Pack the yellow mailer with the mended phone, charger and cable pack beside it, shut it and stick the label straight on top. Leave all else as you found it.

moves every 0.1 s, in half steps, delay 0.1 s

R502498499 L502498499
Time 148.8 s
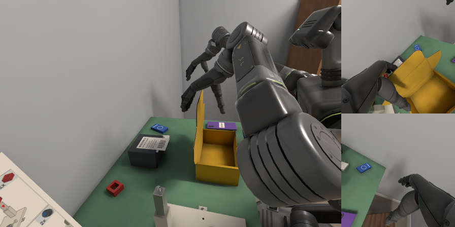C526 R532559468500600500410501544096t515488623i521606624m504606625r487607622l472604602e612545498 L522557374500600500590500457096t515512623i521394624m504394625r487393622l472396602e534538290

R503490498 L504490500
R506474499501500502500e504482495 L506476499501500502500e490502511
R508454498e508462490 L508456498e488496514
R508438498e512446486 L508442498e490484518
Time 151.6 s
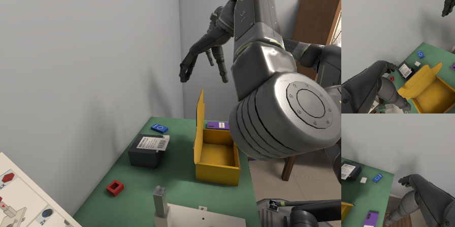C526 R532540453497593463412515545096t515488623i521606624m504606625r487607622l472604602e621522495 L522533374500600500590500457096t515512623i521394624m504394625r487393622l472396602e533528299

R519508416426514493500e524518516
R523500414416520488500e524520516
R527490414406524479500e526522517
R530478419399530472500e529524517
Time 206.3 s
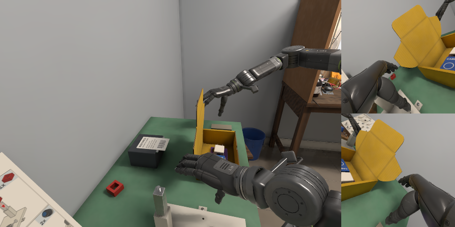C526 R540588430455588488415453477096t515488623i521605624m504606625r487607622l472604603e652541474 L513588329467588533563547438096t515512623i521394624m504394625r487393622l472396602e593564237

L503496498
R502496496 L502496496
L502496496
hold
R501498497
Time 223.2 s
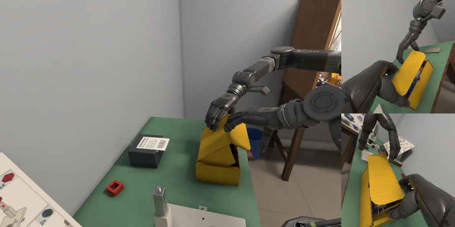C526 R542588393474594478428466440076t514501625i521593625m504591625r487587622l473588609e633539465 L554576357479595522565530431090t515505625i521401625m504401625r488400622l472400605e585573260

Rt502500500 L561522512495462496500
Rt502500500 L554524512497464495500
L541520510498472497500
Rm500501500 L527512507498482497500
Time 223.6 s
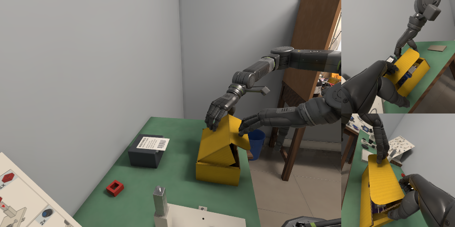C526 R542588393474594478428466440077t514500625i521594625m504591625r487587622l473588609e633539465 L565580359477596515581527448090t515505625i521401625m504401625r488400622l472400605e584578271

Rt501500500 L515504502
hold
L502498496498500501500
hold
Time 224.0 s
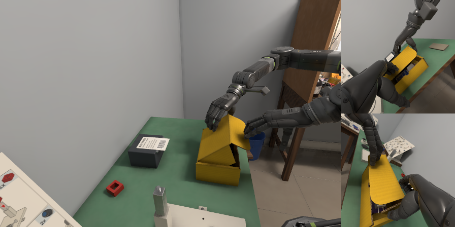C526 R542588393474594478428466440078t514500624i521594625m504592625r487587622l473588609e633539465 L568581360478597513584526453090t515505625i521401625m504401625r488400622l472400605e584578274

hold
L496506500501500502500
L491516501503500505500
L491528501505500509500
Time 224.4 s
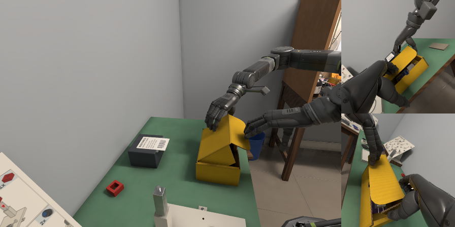C526 R542588393474594478428466440078t514499624i521594625m504592625r487587622l473588609e633539465 L567582360476596513584527453090t515505625i521401625m504401625r488400622l472400605e584579273

L495532499506500510500
L497534499507500512500m500499500
L496536498508500514500
L493532500508500514500
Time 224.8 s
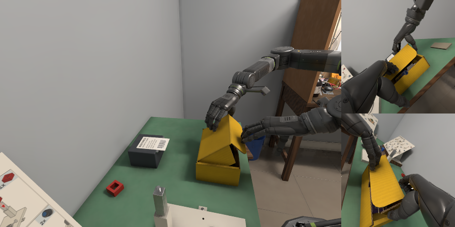C526 R542588393474594478428466440078t514499624i521594625m504592625r487587622l473588609e633539465 L566588360469594517582535454090t515505625i521401625m504401625r488400622l472400605e588584268

L489530502507500512500
L486524504507500512500
Ri500498500 L486520504507500512500
Rt501500500i500499500 L487518501507500512500e513508483
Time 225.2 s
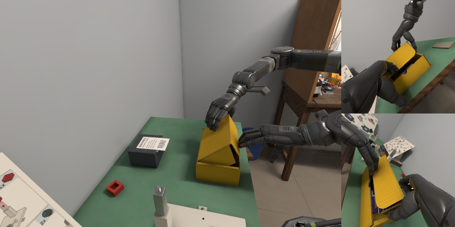C526 R542588393474594478428466440078t514499624i521594625m504592625r487587622l473588609e633539465 L563593361461590521578544456090t515505625i521401625m504400625r488400622l472400605e592587265

R503498498502502499500t500499500i500501500r500501500 L488516500506500510500
R511502498506502494500i500502500m500502500r500502500l500501500 L495514499
R517504497511504487500t500498500i500502500m500503500r500503500l500502499 L500512500
R519506496515502482500t501497500i500502500m500504500r500503500l500503499 L503508498r499499500
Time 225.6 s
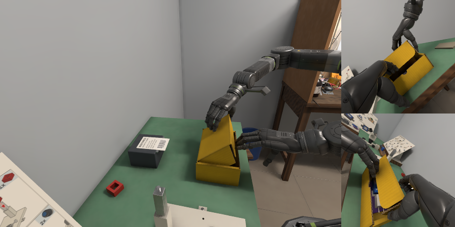C526 R543588393476595480426468440082t513498624i520597625m504593625r487588622l473589609e632538465 L561596361456587524575550457090t515505625i521401625m504400625r488401622l472400605e594589263

R515504493516500481500t501496500i501502501m500504500r500504500l500504498 L503504498
R510504494516500481500t500498500l500503499 L502502496
R508502493516500481500i502499501 L503504498
R507504491515500479500i502498501l500499500 L503504498r500497500
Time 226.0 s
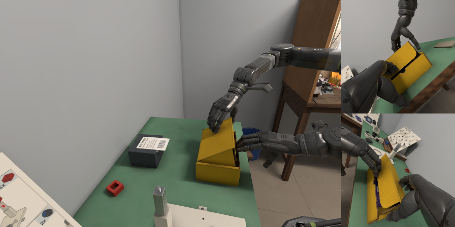C526 R546589393487599490423483439090t514494624i519601625m504597625r487592622l473593608e629534462 L562598361456587524576550457090t515505625i521401625m504400625r487402622l472400605e594589263

R505506492515498482500l500501500e472476477 L503504498r500496500
R506506494511498487500i503497501l500501500e481480484 Lr500496499
Rl500499500e490492492 Lr500495499
Rl500499500
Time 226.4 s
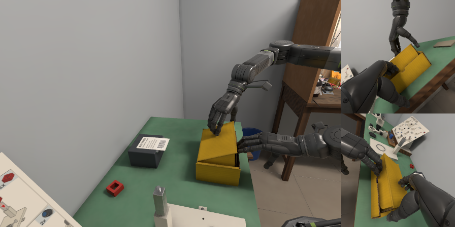C526 R547589392496600497422495438089t514494624i520600625m504597625r487593622l473594608e625531460 L562599361457587524576550458090t515505625i521401625m504400625r488402622l472400605e595590262

hold
Ri503497500 Lr499494499
Rl499504499 L507494496t500496500i500506500m500506500r500503499l501504502
L515492491t500490500i500512500m500511500r500510500l501509504
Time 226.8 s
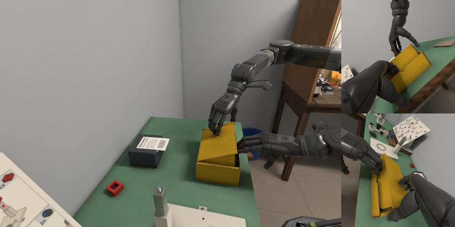C526 R547589392496600497422495438089t514494624i520601625m504597625r487593622l473589609e625531460 L562599361457587524576550458088t515505625i521402625m504401625r488402622l472401605e595590262

R504504495503498498500i503496501 L522488487t500490500i500512500m500512500r500511500l501510504
R504504495508498498500 L527488486t500491499i500512500m500512500r500512500l500511503
R506508494513498499500 L523490488t500491499i500512500m500512500r500512500l500511501
R507510491516500500500 L515494493t500491500i500512500m500512500r500512500l500512500
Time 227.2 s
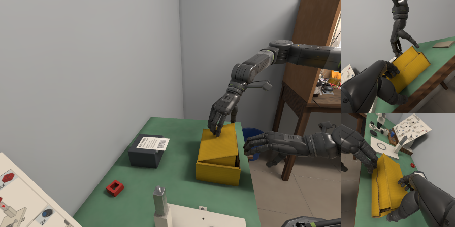C526 R547590392497600501422498438089t514494624i522600625m504597625r487593622l473592608e624530459 L566597359456587524576550458060t515492624i521418625m504417625r488417622l473415610e596590261

R507512491516500500500 Lt500489500i500512500m500512500r500512500l500510500
R506514494512498500500i501497501 Lt500489500i500511500m500512500r500511500l500511500
R505518497507498500500 Lt500490500i500505500m500505500r500505500l500504500
R505520497504498500500i500498501 Lt500491500i500504500m500505500r500504500l500504500
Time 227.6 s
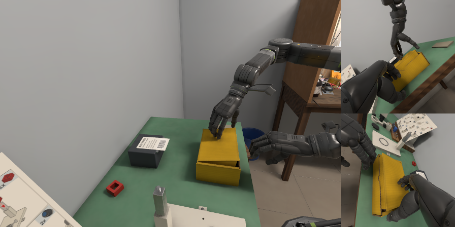C526 R547592391496600508422502438088t514494624i522599625m504597625r487593622l473592608e623529457 L567597359457587524576550457034t515480624i521431626m504431625r488430622l473428609e596590261

R505518497 L500492496t501491498i500507498m500503499l500502500
R505516497503500498500 L496480489501500502500t500499500i500501500m500502500l500502500
R503514498i500498500 L475466489502496503500t500496500i500502500m500501500l500502500e483478494
L446452500503494505500t501484496i500507499m500504499
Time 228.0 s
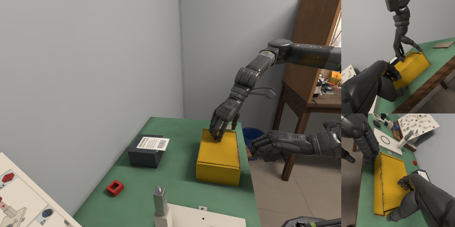C526 R548595391496599510422503438088t514494624i521598626m504597625r487593622l473592608e622530457 L565594358456586524575551458026t515474624i521434625m504433625r488432622l472430609e595589260

R502498499 L422448514503490505500t500499500i500499500m499500500
R503484501i500499500 L409450527503490505500m500499500
R507464503t501506500i500494500m500494500r500495500l500495501 L402458535504488507500i500494501e467472546
R509444507499502503500t501512500i500490500m500488500r500490500l500489501 L401464536502488508500
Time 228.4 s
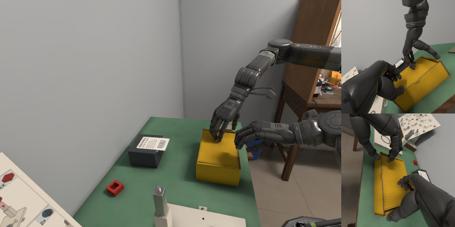C526 R548592391497599510422503438086t514496624i521596626m504596625r487592622l473591608e623529457 L548585362451584523576554464024t515472624i521434625m504433625r488432622l472430610e588583267

R519436524496506505500t501512500i500488500m500488500r500489500l500488501 L402468535502488508500
R534436549490512506500t500511500i500488500m500488500r500489500l500492499e565482545 L400474535502488508500
R548438572485518509500t500511500i500488500m500488500r500488500l500492499e593492561 L396480537504488507500
R556442581483520510500t500511500i500488500m500488500r500488500l500490500e608502563 L395486540502490508500
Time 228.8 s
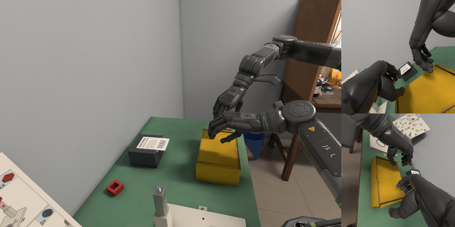C526 R553581399493600505418497444056t515510624i521581626m504581625r487578622l473578609e634526465 L528580369446582520577557471025t515473624i521433625m504433625r488432622l472430610e583579277

R556444581483520510500t500511500i500488500m500488500r500494500l500495500e610508555 L395496540502488508500
R554444577482518509500t500510500i500493500m500495500r500494500l500496500 L397510539503488510500
R545454564486516508500t500509500i500494500m500495500 L405530536504488511500e496492568
R535466547490512506500t500501500m500498500 L413548534504488511500e503500568
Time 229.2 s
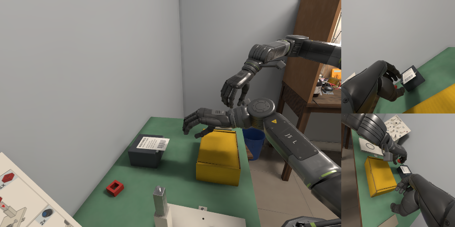C526 R563571414486599494412485455033t515523625i521570626m504571625r487569622l473571609e654528474 L508582377441579517576561478025t515473624i521433625m504433625r488432622l472430610e581575289

R520480525495508503500t501506499i500494499m500495499l500499500 L432552527503490512500e509504562
R508490509t500501500i500499500m500499500 L455546518502492511500e512510547
Rt500507498i500497499m500499499 L477530509502496508500e509508527
R502498496t499500500i500502500m500500501 L492516502
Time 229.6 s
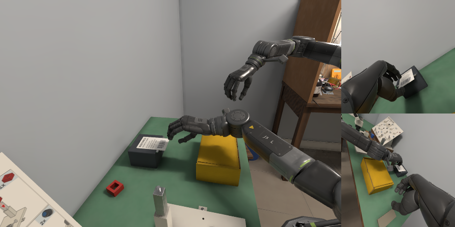C526 R565568418484598493411482459025t515526624i521566625m504567625r487568622l473570609e659529475 L498590381435575514573566483025t515473624i521433625m504433625r488432622l472430610e583576299

hold
Rt500498501
hold
L501500497
L490508499
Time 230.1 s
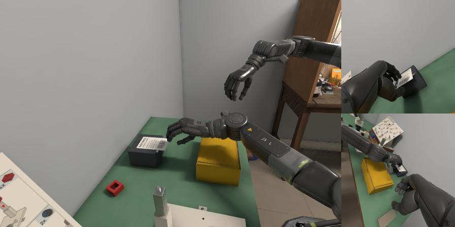C526 R566568418484598493411483459026t515526624i521568625m504567626r487568622l473570609e659529475 L497591381435574515573567483025t515473624i521433625m504433625r488432622l472430610e583576299

L478518502
L469524507
L465524507
L466516506
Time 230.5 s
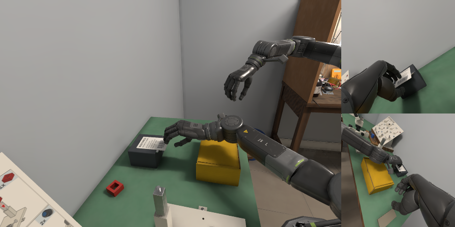C526 R565568418484598493411483459026t515526624i521568625m504567626r487568622l473570609e659529475 L493595382435575515573567483025t515473624i521433625m504433625r488432622l472430610e583575304

L472506503e495476526
L484498500
hold
hold
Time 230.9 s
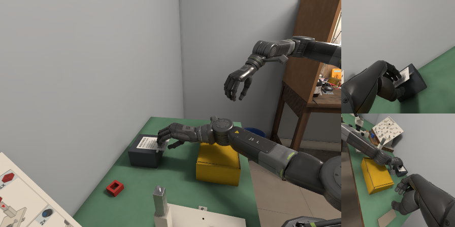C526 R565568418484598493411483459026t515526624i521568625m504567626r487568622l473570609e659529475 L487596383435574515572567483025t515473624i521433625m504433625r488432622l472430610e583572307

hold
hold
hold
L502496496
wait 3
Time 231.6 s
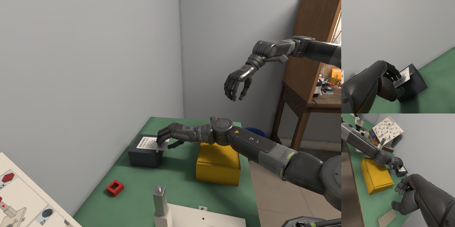C526 R565568418484598493411483459026t515526624i521568625m504567626r487568622l473570609e659529475 L488596383435574515573567483025t515473624i521433625m504433625r488432622l472430610e583572307

Lt500498500i500503500m500502500r500503500l500503500
Lt500496500i500505500m500504500r500505500l500505500
Lm500504500r500505500l500506500
Lt500496500i500505500m500505500r500505500l500506500
Lt500497500i500505500m500505500r500505500l500506500
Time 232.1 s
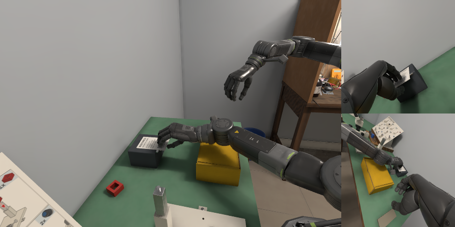C526 R565568418484598493411483459026t515526624i521568625m504567626r487568622l473570609e659529475 L488596383435574515573567483017t515469624i521438625m504437625r488437622l472437610e583573307

Lt500497500i500505500m500505500r500505500l500506500
Lt500497500i500505500m500505500r500505500l500506500
Lt500496500i500505500m500505500r500505500l500506500
Li500505500m500505500r500505500l500505500
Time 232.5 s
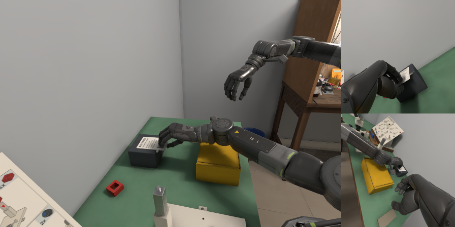C526 R565568418484598493411483459026t515526624i521568625m504567626r487568622l473570609e659529475 L488596383435574515572567483009t515467624i521444626m504442626r488443622l472444610e583572307

Lt500495500i500502500m500500499r500505500
Lt500497499i500503499m500502499r500505500l501503500
Lt500491498i499505498m500502499
Lr500502499
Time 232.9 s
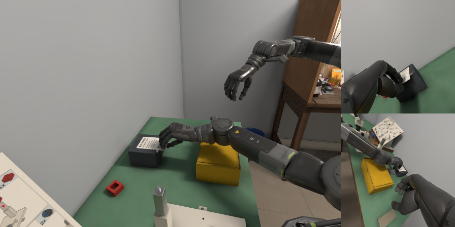C526 R565568418484598493411483459026t515526624i521568625m504567626r487568622l473570609e659529475 L488596383435574515572567483007t515466625i521445626m504444625r488448622l473448610e583572307

L499498498m500502499r500502499
L499496498t501491497i500505498m500503499l500501499e497490502
L499494498e494484501
L496492498t501490497m500503499e494482501
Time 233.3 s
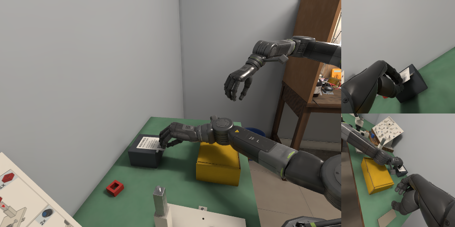C526 R565568418484598493411483459026t515526624i521568625m504567626r487568622l473570609e659529475 L488595383435574515572567483004t515465624i521447625m504445625r487449622l473449609e582571306

L496494498t501490497i500505498m500503499e495488503
L498494497t501489497i499506498
L499496498t501488496r500502499
Lt501488496i499507498m500503499
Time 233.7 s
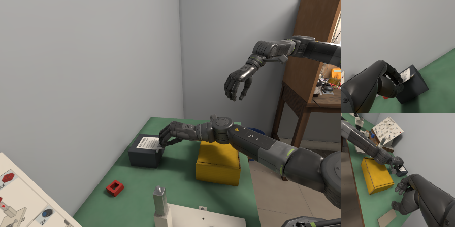C526 R566568418484598493411483459026t515526624i521568625m504567626r487568622l473570609e659529475 L488594383435574515572567483001t515463624i521448625m504446625r487449622l473449609e581570306

Lt502488496
Li500508497r501503499
hold
hold
L501490497
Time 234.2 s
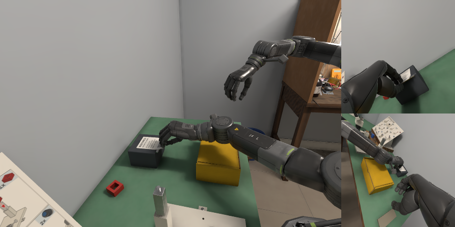C526 R565568418484598493411483459026t515526624i521568625m504567626r487568622l473570609e659529475 L487594383435574515572567483000t515463624i521448625m504447625r488450622l473449609e581570306

L502476496
L507458496
L511444496
L519430496t501491497i499508497m500503499
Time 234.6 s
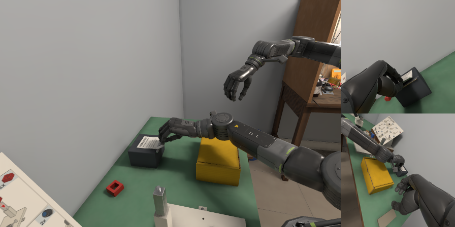C526 R565568418484598493411483459026t515526624i521568625m504567626r487568622l473570609e659529475 L488588383435574515573567483000t515459623i521449625m504447624r488452621l473449609e580568304

L522422494
L534414491e484472473
L553410487e484474465
L581430484500502500500i499509496m501504498l500501500e488490453
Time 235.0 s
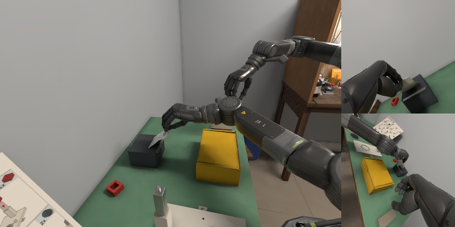C526 R565568418484598493411483459026t515526624i521568625m504567626r487568622l473570609e659529475 L494573382435574515572567483000t515459623i521449625m504447625r488452621l473449609e577563299

L604458482500504500500e498510450
L618486483500506500500e503524451
L620496482500506500500e508528458
L620504482499506498500e510528466
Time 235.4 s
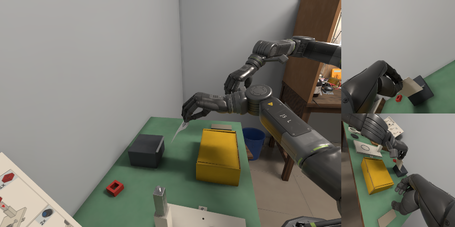C526 R566568418484598493411483459026t515526624i521568625m504567626r487568622l473570609e659529475 L515567379435574517571567481000t515460623i520449625m504448625r488452621l473450609e577567289

L614504483499506498500e511524475
L590504486e509518483
L564504490500504500500
L531502493
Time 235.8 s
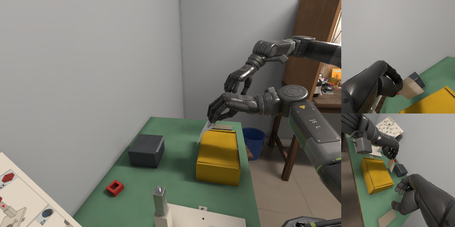C526 R566568418484598493411482459026t515526624i521568625m504567626r487568622l473570609e659529475 L533568377436574519571567479000t515460623i520449625m504448625r488452621l473450609e579570285

L512500497
hold
Lt500492498
hold
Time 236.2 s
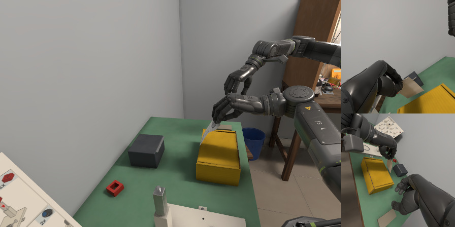C526 R565568418484598493411483459026t515526624i521568625m504567626r487568622l473570609e659529475 L534568376436574520571567478000t515460623i520449625m504448625r488452621l473450609e579571285

L503502498500496500500
L504510500502492499500
R496500493502498499500 L505518501503488498500
R483504487503494498500 L505520501504488500500
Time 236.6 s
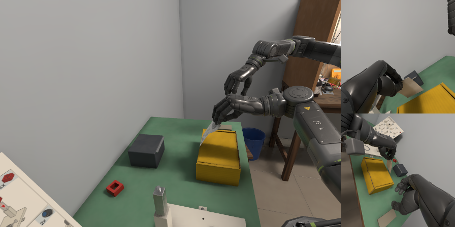C526 R565568418484599493411483459026t515526624i521568625m504567626r487567622l473570609e659529475 L535570377436574517572567482000t515460624i520449625m504448625r488452621l473450609e580572287

R461510474507488496500 L507522500503492501500
R437518461510482494500 L508522498
R420526448514476492500 L513518495500498500500
R411530441514474492500 L521516492t501491497
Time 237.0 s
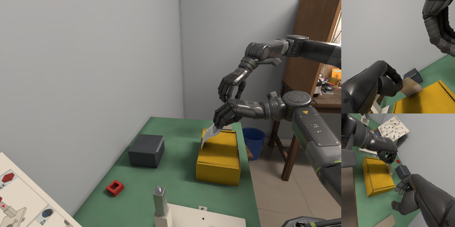C526 R555572411489599497415490448026t515526624i521568625m504567626r487567622l473570609e644527470 L536575377435574516573567485000t515460624i520449625m504448625r488452621l473450609e581575288

R408530441514474492500 L529516490t501490497i500509497m500504498l500501500
R409530442515474491500e386498424 L530518491e505510492
R413530440515474491500 L527522491
R424530440513478495500 L523524491
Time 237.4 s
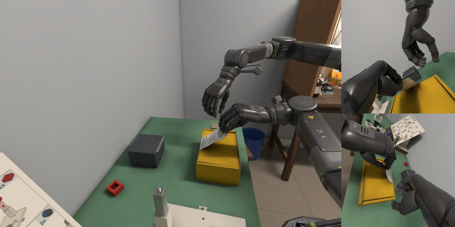C526 R537579401496600506426501433026t515526624i521568625m504567626r487567622l473570609e622526456 L541578375435574516573567486000t515460624i521450625m504448624r488452621l473451609e582578287

R442534439510484497500 L521526492
R464536440 L520528495
R483532445503496501500 L519526496
R492526456 L514528496
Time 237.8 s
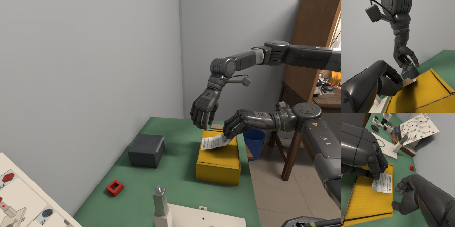C526 R528586390498600510431506428026t515526624i521568625m504567626r487567622l473570609e611530444 L545584374435574516573567486000t515460624i521450625m504448624r488452621l473451609e585581286

R497516472e487502482 L510518497
R500508484 L505510497
hold
L502498499
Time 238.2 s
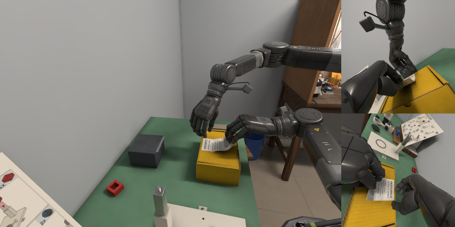C526 R528588386497599510431505428026t515526624i521568625m504567626r487567622l473570609e609530442 L546587374435574516573567486000t515460624i521450625m504448624r488452621l473451609e585583285

hold
hold
hold
R500508493
R501518486
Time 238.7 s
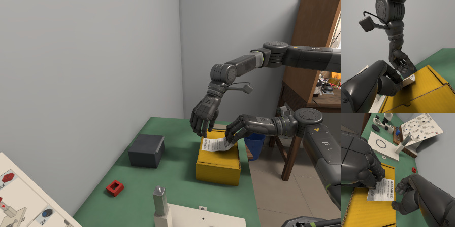C526 R528588386497599510431505428026t515526624i521568625m504567626r487567622l473570609e609530442 L546587374435574516573567486000t515460624i521450625m504448624r488452621l473451609e586583285

R501524486
R500522488
R501520495
R502516496 Lt501492497i499507497m500503499
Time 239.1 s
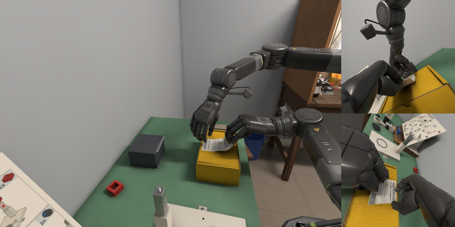C526 R527593384497599510431505428026t515526624i521568625m504567626r487567622l473570609e608533441 L546587374435574516573567486000t515460624i521450625m504448624r488452621l473451609e585583285

R502508499 Lt500497499i500502499m500501499
Lt500501500i500499500m500499500r500499500
Ri500501501 Lt500501500i500499500m500498500r500498500l500498500
Lt500502500i500498500m500498500r500497500l500497500
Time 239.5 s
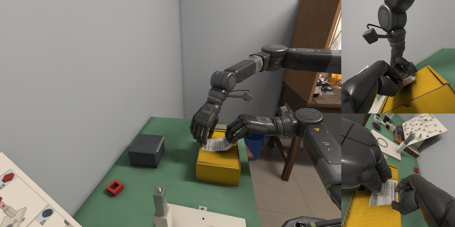C526 R527594383497600509431505428026t515526624i521567625m504567626r487567622l473570609e608533441 L546587374435574516573567486000t515461624i521449625m504447624r488452621l473451609e585583285

Lt500503500i500497500m500497500r500497500l500496500
Lt500507500i500493500m500494500r500492500l500493500
Lt500514500i500486500m500489501r500489500l499484501
Ri500502501 Lt500518500i500485500m500487501r500484501
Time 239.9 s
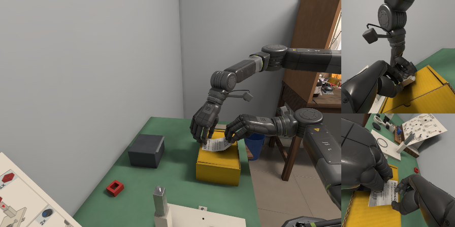C526 R527594383497600509431504428025t515526624i521566625m504567626r487567622l473570609e608533441 L546587374435574516573567486007t515466624i521444625m504443624r488446621l473446609e585583285

Ri500503501 Lt501516499r499487501
Lt501512499l501492500
Lm500498500
Ri499504501 Lt500504500
